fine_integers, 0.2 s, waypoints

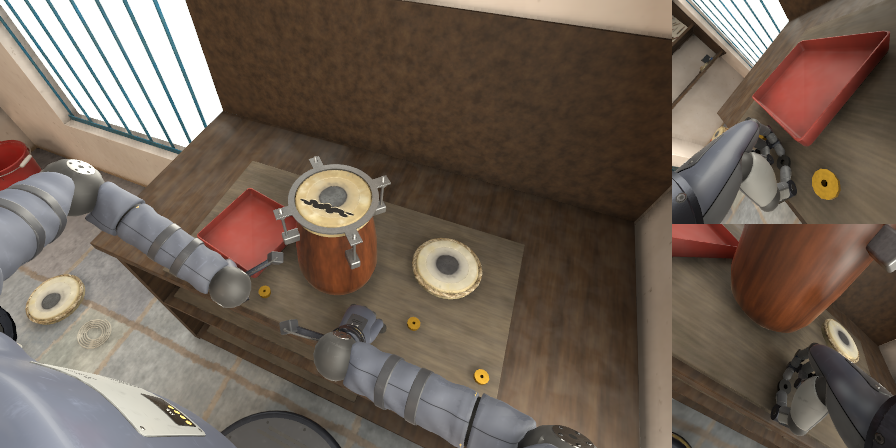R 399 -94 9, 0 0 -100, 100 2 0, 9, tips 18 29 107, 18 62 108, 7 44 67, -10 41 60, -21 40 54. L 389 198 9, 0 0 -100, -47 -88 0, 8, tips 17 -30 106, 18 -62 108, 6 -44 66, -10 -41 59, -22 -41 53. Base. Camera 143 -209 789, 53 29 -80, 43 -90 -4
39907,-9409,870,-21965,-22444,14,871,1764,2941,10711,1808,6190,10841,654,4433,6690,-1010,4100,5982,-2139,4024,5429,38907,19843,877,-30453,7686,-64,786,1721,-3022,10593,1799,-6180,10840,635,-4436,6614,-968,-4124,5923,-2152,-4111,5327,0,0,0

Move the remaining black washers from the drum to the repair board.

39943,-9488,858,-21870,-22532,22,1340,1764,2541,10811,1808,6591,10841,653,4430,6651,-1054,4147,5988,-2144,4023,5375,38915,19779,814,-30483,7610,-23,1227,1721,-2622,10593,1799,-6480,10840,638,-4438,6604,-976,-4130,5918,-2124,-4117,5311,79,1,5
